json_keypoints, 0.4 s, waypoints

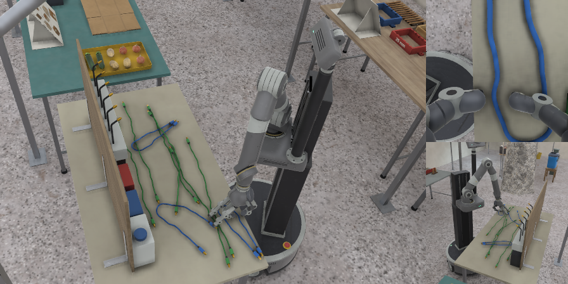R 149 393 808, -4 18 -98, 87 48 5, 27, tips 0 -26 158, 30 124 157, 0 24 160, -30 124 157. Base. Camera 231 1498 2454, 5 -68 -73, -98 -17 9
{"arm": {"points": [153.7, 372.3, 926.2, 128.9, 382.2, 806.9, 169.7, 404.7, 809.4], "thumb": [0.0, -25.8, 157.8], "index": [30.3, 124.4, 156.6], "middle": [0.0, 24.1, 159.9], "ring": [-30.3, 124.3, 157.0]}, "base": [0.0, 0.0, 0.000]}

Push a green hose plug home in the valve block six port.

{"arm": {"points": [160.6, 353.6, 975.6, 135.9, 363.4, 856.3, 176.7, 386.0, 858.9], "thumb": [0.0, -25.7, 157.8], "index": [30.3, 124.5, 156.5], "middle": [0.0, 24.9, 159.9], "ring": [-30.3, 125.3, 157.1]}}
